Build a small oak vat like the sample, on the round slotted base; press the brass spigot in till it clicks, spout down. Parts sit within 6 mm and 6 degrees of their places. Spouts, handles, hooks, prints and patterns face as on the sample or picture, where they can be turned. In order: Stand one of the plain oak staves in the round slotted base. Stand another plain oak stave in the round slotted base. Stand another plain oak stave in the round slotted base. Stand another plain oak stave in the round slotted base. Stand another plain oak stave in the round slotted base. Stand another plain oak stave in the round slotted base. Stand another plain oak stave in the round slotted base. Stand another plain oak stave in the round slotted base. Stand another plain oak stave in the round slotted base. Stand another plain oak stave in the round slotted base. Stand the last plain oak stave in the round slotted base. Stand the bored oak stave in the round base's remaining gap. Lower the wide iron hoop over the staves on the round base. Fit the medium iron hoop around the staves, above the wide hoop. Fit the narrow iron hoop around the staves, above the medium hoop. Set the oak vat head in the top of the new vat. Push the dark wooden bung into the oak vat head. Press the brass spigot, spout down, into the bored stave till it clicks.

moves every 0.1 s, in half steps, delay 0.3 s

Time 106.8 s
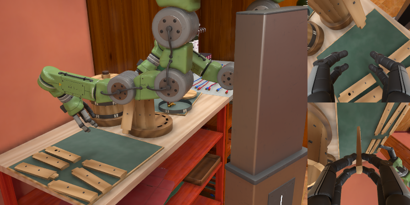C521 R476602560441579486474465410006t519490646i518512646m482512646r482489645e575584535 L429627532538587530523523405052t518534646i518466646m482466646r482534646e477577483

R578512580528426503500 L542548418483558537500
R561512572525436503500 L538544428483552531500
R529510551517458500500 L528534449486538523500
R499508530510478499500 L517526469490522513500
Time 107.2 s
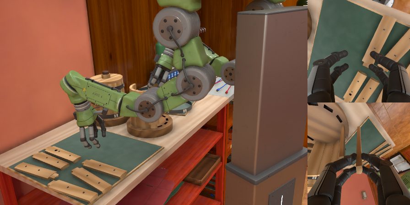C521 R498602571453584472525483405006t519490646i518512646m482512646r482489645e579581540 L438638513516598513475516405052t518534646i518466646m482466646r482534646e497590475

R482504513 L507518484494510506500
R479504507 L503516494
L501508499
hold
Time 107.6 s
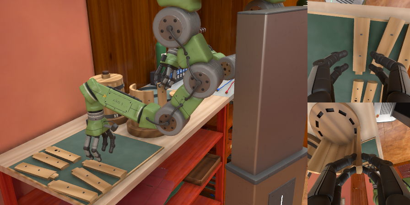C521 R505605582462587469555494416006t519490646i518512646m482512646r482489645e576578547 L443646502500600501448501415052t518534646i518466646m482466646r482534646e511598469

hold
hold
hold
R493504493503498500500 L501516499
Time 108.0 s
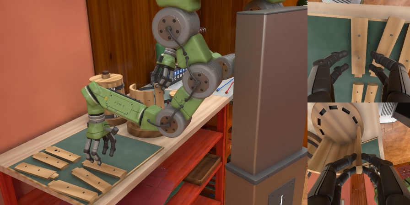C521 R502605583462587469555494417006t519490646i518512646m482512646r482489645e574578549 L443648501500600500446500416052t518534646i518466646m482466646r482534646e512599469

R484510487 L499532499
R487516490503498500500 L499542499
R497520494 L499542499
R503526497 L501536499
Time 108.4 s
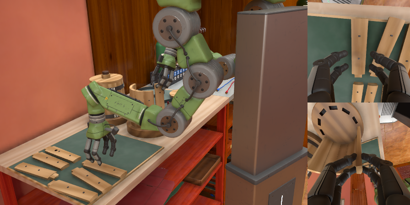C521 R501606583462587470556495417006t519490646i518512646m482512646r482489645e574578549 L443649501500600500447500415052t518534646i518466646m482466646r482534646e512600469

R504528499 L504526499
R504532499 L504514499
R504534499
R501528499
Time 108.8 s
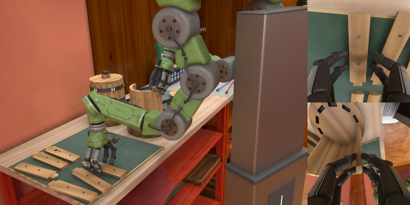C521 R499609582463588470556496417006t519490646i518512646m482512646r482489645e573581548 L442657501500600500447500415052t518534646i518466646m482466646r482534646e512602469

hold
hold
hold
hold
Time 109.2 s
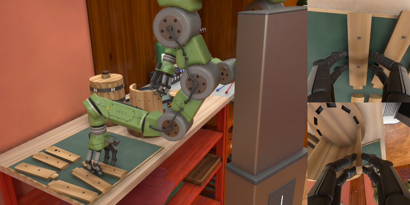C521 R500613582462588471556497417006t519490646i518512646m482512645r482489645e574583548 L443659501500600500447500415052t518534646i518466646m482466646r482534646e513602469

hold
L499502501
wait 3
R503514497t500514493i500479490m500480491r500520490 Lt500496500i500505500m500505500r500495500
R503512497t500501500i500498500m500498500r500502500
R501510499t500499500i500501500m500501500r500499500 Lt500496500
R501508499t500499500i500501500m500501500r500499500 L500500500t500496500i500505500m500504500r500495500
R501504499500500500500t500498500i500501500m500501500r500499500 Lt500501500m500499500r500495500
R501496499t500498500i500502500m500502500r500498500 Li500499500
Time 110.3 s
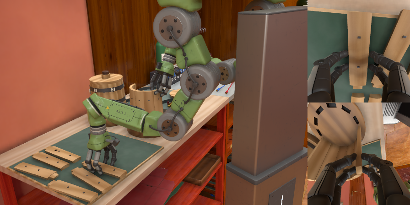C521 R500613582462588471556497417007t519489646i518512646m482512646r482489646e574583548 L443659501500600500447500415047t518531646i518468646m482469646r482533646e512602469

R503486497t500491500i500508500m500508500r500491500 Lt500491498i500513497m500513497r500487497
R503476497t500490500i500511500m500511500r500489500 L501498499t500479494i500527491m500528491r500473491
R503464497i500507500m500508500r500492500 L501486499t500472490i500538484m500538484r500462484
R501456496503498503500m500503500 L501472499t500474490
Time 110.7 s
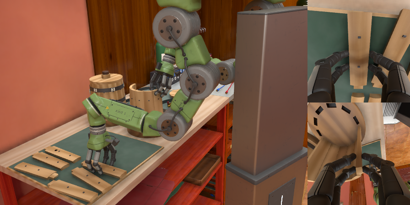C521 R500613582462588470556496417012t518487647i518515646m482515646r482486646e574583548 L442659501500600500447500415046t518531646i518470647m482469646r482531647e512602469

R499462490510492510500 L503458506501500499500m500536485
R496472479520486514500 L507452516504500496500
R488480463531478520500 L510454541511500489500
R481482451544470524500 L512464565518500481500
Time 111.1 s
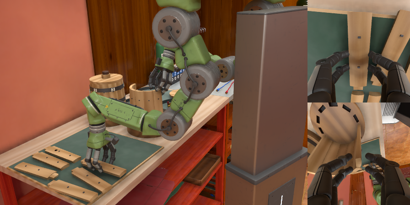C521 R500607582462588471557497418030t518477647i518524646m482524646r482477646e573580548 L442657501500600500447500415040t518528646i518472646m482472646r482528646e512602469

R478492442554468525500 L513470589525500477500
R477502438560468522500 L515470605531500477500
R476520434562470519500 L518472616537502480500
R477538432564470518500 L518476619541504481500
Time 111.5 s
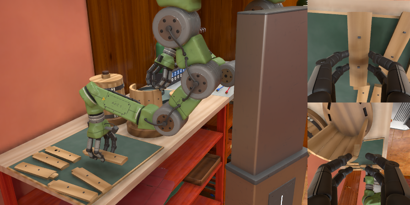C521 R497602576454587483567522429031t518477647i518524646m482523646r482477646e576585541 L444648509507600507447510416039t518527646i518472646m482472646r482528646e508598471

R480556432565472514500 L521482613544508484500
R481566436567474512500 L522482606548510486500
R483572441568474511500 L522484592547514484500
R483572446569472509500 L522484578542516483500
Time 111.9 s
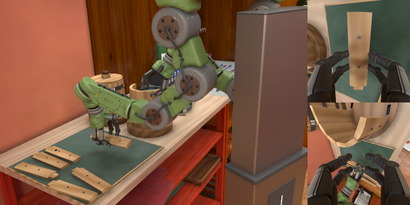C521 R491606563442581509573556462031t518477647i518524646m482523646r482477646e585598529 L448643533522593529449536422039t518527646i518472646m482472646r482528646e500595476

R481566451572470507500 L523482556537520477500
R480556455571470505500 L523478537531520472500
R481546459565472505500 L523476520525520469500
R484534465555478504500 L521478510521516470500
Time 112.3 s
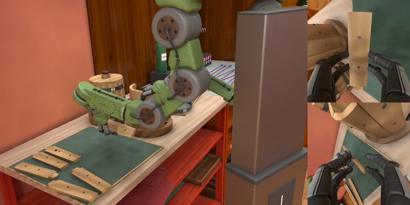C521 R486620551433567533572569507031t518477647i518524646m482523646r482477646e600606523 L452639553536577553449563442039t518527646i518472646m482472646r482528646e496596479

R490522473542486503500 L517484506514512477500
R494512483527492501500 L511488506510506484500
R499506493513496501500 L507492504
hold
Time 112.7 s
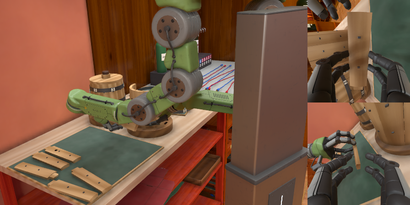C521 R482629543424547545565557550031t518477647i518524646m482523646r482477646e606608524 L457635558557557559457582462039t518527646i518472646m482472646r482528646e488594483

R503498500
hold
hold
hold
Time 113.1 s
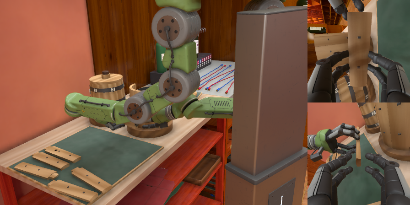C521 R481631541422540548562550560031t518477647i518524646m482523646r482477646e606608525 L458633559563550560462587467039t518527646i518472646m482472646r482528646e486593484

L504498499
hold
L504498499
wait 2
R496502504t500505500i500495500m500496500r500504500
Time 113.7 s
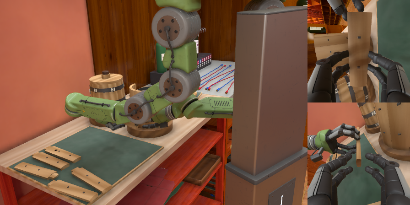C521 R481631541422540548562550560031t518477647i518524646m482523646r482477646e606608525 L459633559563550560462586467039t518527646i518472646m482472646r482528646e486593484

R487506510499498499500
R479510516t500505500m500496500
R476512516t500505500i500495500m500496500r500504500
R482510513t500505500i500495500m500496500
R492504506t500505500m500496500r500504500
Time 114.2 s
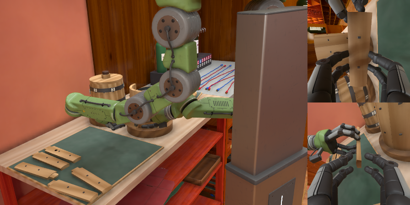C521 R479631542422541547562550560024t518480647i518520646m482521646r482479646e605609524 L459633559563550560462586467039t518527646i518472646m482472646r482528646e486593484

R499500501t500505500i500495500m500496500r500504500
Rt500505500i500495500m500496500
Rt500500499i500498500m500496500r500504501
Rt500499500i500501500m500500501r500504501
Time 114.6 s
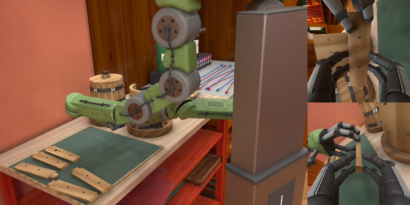C521 R475633545422541547562550560013t518486647i518515646m482516646r482483646e601609524 L459633559563550560462586467039t518527646i518472646m482472646r482528646e486593484

Rm500501500r500504500
Rt500505499i500493498m500494498r500506498
Rt500514493i500478490m500479490r500519490
Rt500522488i500467482m500467482r500531482
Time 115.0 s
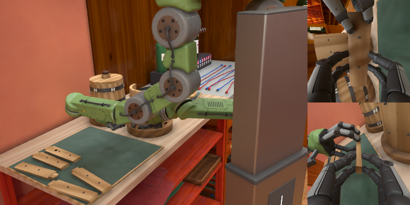C521 R475633545422541547562550560011t518487647i518514647m482514647r482487647e601609524 L459633559562550560462586467039t518527646i518472646m482472646r482528646e486593484

Rt500524486i500465478m500465479r500534478 Lt500481494i500528490m500528490r500473491
Lt500493499i500510498m500510498r500490498
Rm500467480 L501496499t500501500i500500501m500499500r500501500
Ri500466479r500533479 L497494494t500501500i500499500m500499500
R503494500 L493490490t500501500i500499500m500499500r500501500
R504486507496502501500 L486486483t500501500i500498500m500498500r500501500
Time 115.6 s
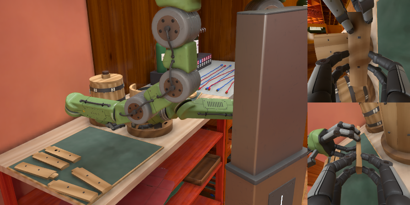C521 R475633545422541547562550560006t519490646i518512646m482512646r482489646e601609524 L459633559563550560462586467041t518528646i518471646m482471646r482529646e487593484

R507474516489506506500 L480484475499502501500t500503500i500498500m500497500r500502500
R507440527479516513500 L481490465494500506500i500498500r500502500e494498492
R509408534472526520500 L486498458490500510500i500498500r500502500e504504487
R509384542468532524500 L487508442483500517500t500502500i500498500m500499500
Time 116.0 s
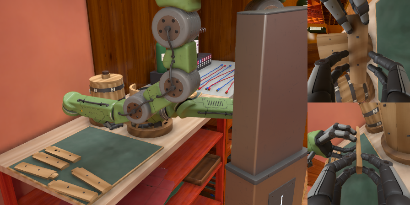C521 R475632546422542547563552558006t519490646i518512646m482512646r482490645e601609524 L456631557562550560462586467046t518530646i518469647m482469646r482531646e486592483

R507380547466534523500 L483512429478500520500r500501500
R505382558468532519500e442492499 L480514421475498523500
R503390571468530513500e426490506 L478514417473498524500
R501406588466528506500 L478516414472498526500
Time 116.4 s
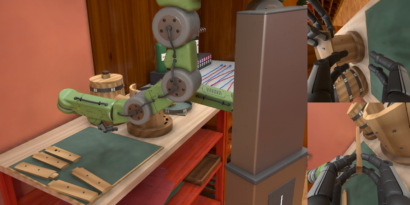C521 R477613554425541552562570534006t519490646i518512646m482512646r482490645e599607523 L452632546557561555455579459051t518533646i518467647m482467646r482533646e486592481

R499420600465524499500 L477516415472500526500
R498442613463520492500 L477516415472500526500
R497458620459518488500 L480516415472498526500
R498478622456518485500 L480516415472498526500
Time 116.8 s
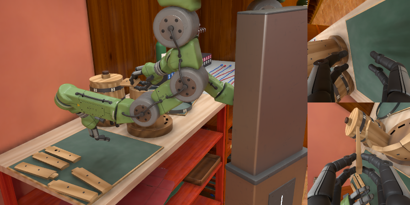C521 R477593569433549556561579503006t519490646i518512646m482512646r482490645e585605525 L447636529544579543444562445052t518534646i518466647m482467646r482533646e491592476

R502492617452516483500 L480518415473498527500
R506510607449514483500 L478518414473498527500
R511520598446514486500 L481518414473498527500
R515534579443516492500 L481516417472498526500
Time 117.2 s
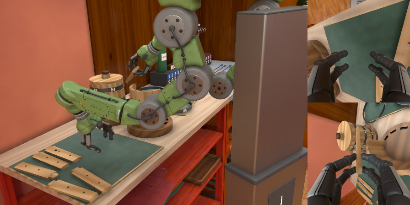C521 R476587594445570545566570472006t519490646i518512646m482512646r482490645e565594537 L441639511529592527435540435052t518534646i518466647m482467646r482533646e496593473

R519540561442516496500 L481516420473498524500
R523548542439516499500 L484514434479498521500
R523546531438516500500i500465478r500532480 L488512449485500516500
R523542520442516499500 L494512469490500510500
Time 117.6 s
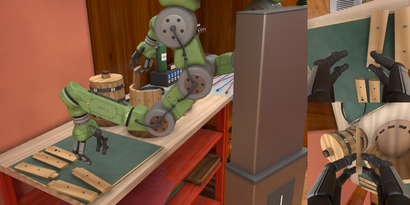C521 R477592612456588519567546441006t519490646i518512646m482512646r482490645e556579556 L436643494511599510432515429052t518534646i518466647m482467646r482533646e502599470

R520534514449516497500 L498512484494500506500
R509524506465512499500 L501512493
R499514499480508497500 L501508499
R491508492
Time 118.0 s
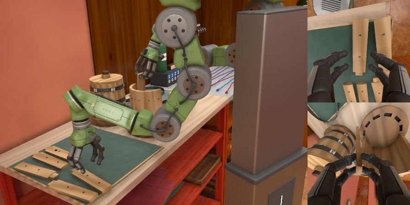C521 R482602617457589485559516421006t519490646i518512646m482512646r482489645e556571570 L433646484501600501431501427052t518534646i518466647m482467646r482533646e506603469

R489506489 L501500499
R493504490
hold
hold
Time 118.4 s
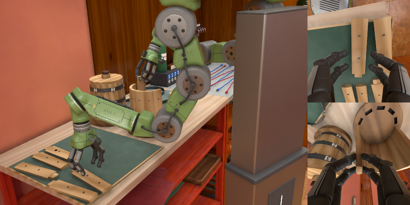C521 R481605617458587476555503417006t519490646i518512646m482512646r482489645e556567574 L433648484500600500431500427052t518534646i518466647m482467646r482533646e507604469

hold
hold
R494502494499500499500 L501516499
R487508490 L501532499
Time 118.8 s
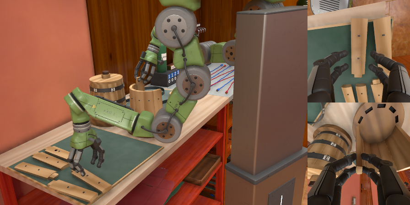C521 R480606616458587476555504417006t519490646i518512646m482512646r482489645e555567573 L433648484500600500431501427052t518534646i518466647m482467646r482533646e507604469

R489516492500498497500 L501542499
R497522494 L501542499
R501524499500500500500 L501536499
R504526499 L503526500
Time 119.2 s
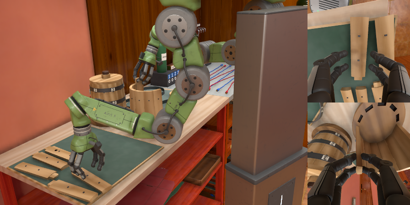C521 R478607615458588475555503417006t519490646i518512646m482512646r482489645e554567574 L433652484501600500431501427052t518534646i518466647m482467646r482533646e507605469

R506532500 L503512500
R504536499 L503504500
R504534499
Rt499522488r500532482
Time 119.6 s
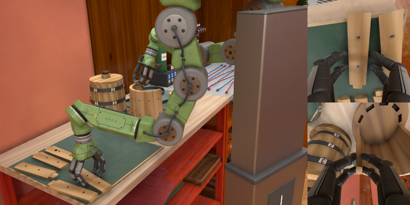C521 R477610615458588476556503417006t519490645i518512646m482512646r482489645e553568573 L433659484501600500431501427052t518534646i518466647m482467646r482533646e508606469

Lr500501501
hold
Rt500517491i500472485m500474486r500525487 Lt500498501i500503500m500502501r500498501
R503514497t500506497i500490496m500490496r500509496 Lt500496500i500505500m500504500r500495500
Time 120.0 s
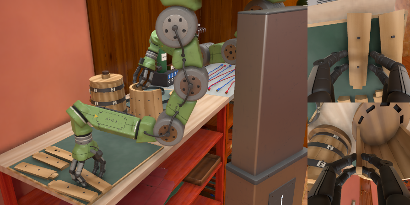C521 R477613615458588475556503417006t518490645i518512646m482512646r482489645e554569573 L433659484500600500431501427052t518534646i518466647m482467646r482533646e508606469

R503510497t500499500i500501500m500501500r500500501 Lt500495500i500505500m500505500
R504508499t500499500r500499500 L501500501t500495500i500505500m500505500r500495500
R503506500500500500500t500499500i500501500m500501500r500499500 Lt500495500i500505500m500505500r500495500
R501502499t500498500i500502500m500502500r500498499 Lt500501500i500501500m500499500r500495500
R503494497t500494500i500505500m500505500r500494500 L503500500t500491497i500514496m500514496r500486496
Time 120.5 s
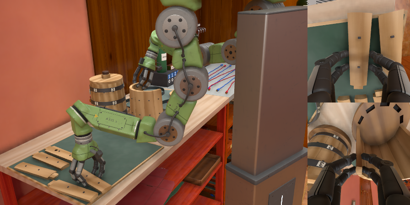C521 R477613615458588475556503417009t518488646i518513646m482513646r482488646e553569573 L433659484500600500431500427045t518530647i518469647m482470646r482532647e508606469

R503478497t500489500i500510500m500511500r500489500 Lt500480493i500528490m500528490r500472491
R503462497i500508500m500508500r500491500 Lt500472489i500538483m500538483r500462484
R504452493504496504500t500495500r500495500 L503492500t500473490i500537484m500537484
R504450482511492508500t500499501m500501501r500498501 L503482500i500536485m500536485r500464485
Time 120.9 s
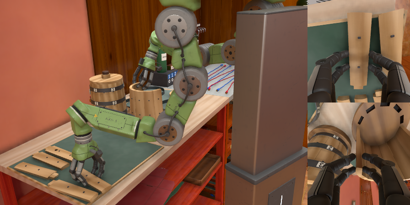C521 R477613615459588475556503417017t518484646i518517646m482517646r482484646e554570573 L433659484500600500431500427042t518529646i518471646m482471646r482530646e508606469

R503452458528482520500t500500501 L503466500
R500454432548472528500 L506456500
R498452408564468532500 L507456507506500497500
R498448394571468533500 L513464515513500496500
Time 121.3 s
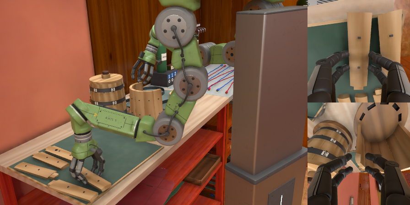C521 R477604613456587479558510419031t518477646i518523646m482523646r482477646e554569572 L433657484500600500431500427039t518528646i518473646m482473646r482529646e508606469

R499456384572470532500 L521470530521500490500
R505470381569476529500 L527472544528500486500
R509490380564482526500 L534470554532500484500
R516508378560486522500 L536468558537500483500
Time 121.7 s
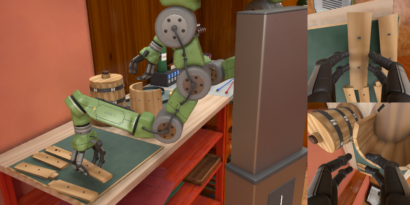C521 R476593595438578506565556449031t518477647i518523646m482523647r482476647e563584553 L435649486502600506431506428039t518528646i518473646m482473646r482529646e507604469

R522528378555490518500 L537468559537502483500
R529544380552492515500 L539468558539502483500
R533562384554488511500 L540468559539502483500
R537574391554484505500 L539468558538500481500
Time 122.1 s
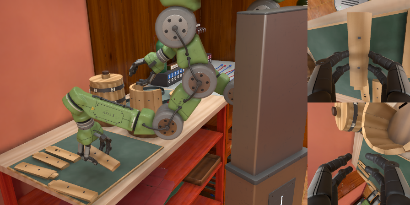C521 R478592571424559529558581488031t518477647i518523646m482523647r482476647e579599531 L441643498513595529433530432039t518528646i518473646m482473646r482529646e508601469

R540584399558480501500 L537468559537500483500
R542590406562476497500 L539470561539500483500
R540592411568470494500 L539470561539500483500
R540590416571468494500e537496525 L537470559539500483500e513512499
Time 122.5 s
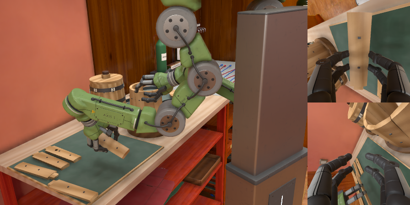C521 R484603549418540541552582523031t518477647i518524646m482523647r482476647e605606523 L449636511525582552438554444039t518528646i518473646m482473646r482529646e509598468

R535578422569470495500e529498542 L537470559538500484500
R528562432561476495500e509504534 L537472556538502484500e510508499
R505538458541484498500e497502517 L534474551534502486500e513506499
R486522483521492501500e483508494 L529478545530500487500e507502499
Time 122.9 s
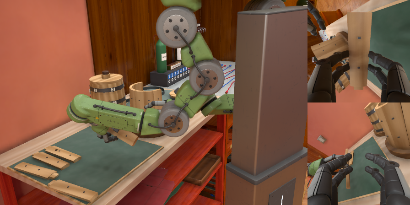C521 R492621531412524540546557568031t518477647i518524646m482523647r482476647e620605530 L457630524533562571445574461039t518528646i518473646m482473646r482529646e512598468

R476510502508498500500e490504493 L521484532521500490500e510506499
R479504507e486508486 L513492518513500493500e504504499
R489502506e494502492 L506494508e503504500
R496500501 L504498501503500500500
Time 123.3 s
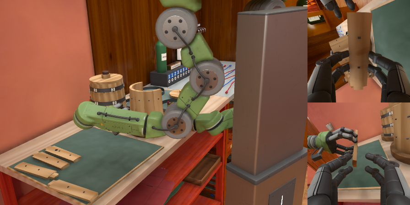C521 R492628523408515536539537584031t518477647i518524646m482523647r482476647e619606534 L463624534539541583453586480039t518528646i518473646m482473646r482529646e514600468

hold
hold
R493500501t500503500i500498500m500496500r500503500
R482500504499500499500t500505500i500496500m500494500r500506500
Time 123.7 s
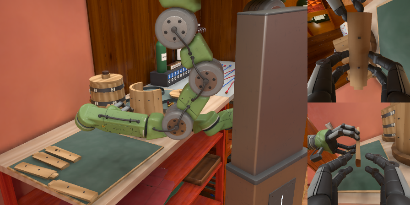C521 R490629524408515536539536584031t518477647i518524646m482523647r482476647e617607532 L464623536539537584454587483039t518528646i518473646m482473646r482529646e515600467

R472502509500500497500t500505500i500496500
R469504512t500505500i500496500m500494500r500506500
R477504509t500505500i500496500m500494500r500506500
R489502506t500505500i500496500m500494500r500506500
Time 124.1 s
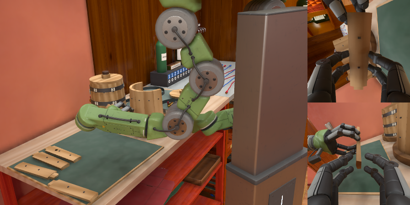C521 R487629525408516536539537584025t518480647i518521646m482519647r482480647e616608531 L465623536539537584454587483039t518528646i518473646m482473646r482529646e515600467

R499500501t500505500i500496500m500494500r500506500
Rt500505500i500496501m500494500r500506500 L503498500
Rt500500499i500496500m500499499r500501499
Ri500495500
